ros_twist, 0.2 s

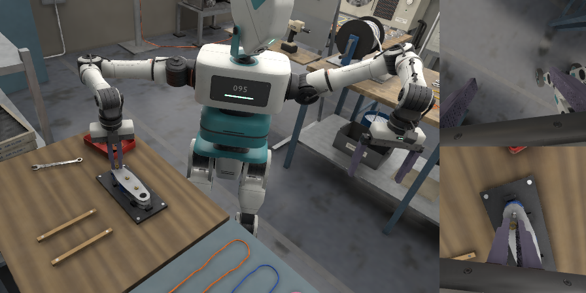R 354 -381 87, 0 0 -100, -41 91 0, 12. L 399 429 242, 0 0 -100, 0 -100 0, 128. Base. Camera 1155 -7 845, -79 -3 -61, -11 99 9

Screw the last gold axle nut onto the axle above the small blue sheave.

right_twist: {linear: {x: -0.001, y: 0.002, z: -0.001}, angular: {x: 0.00, y: -0.01, z: 0.03}}
right_gripper: {position: 0.000}
left_twist: {linear: {x: 0.000, y: 0.000, z: 0.000}, angular: {x: 0.00, y: 0.00, z: 0.00}}
left_gripper: {position: 0.128}
cmd_vel: {linear: {x: 0.000, y: 0.000}, angular: {z: 0.00}}
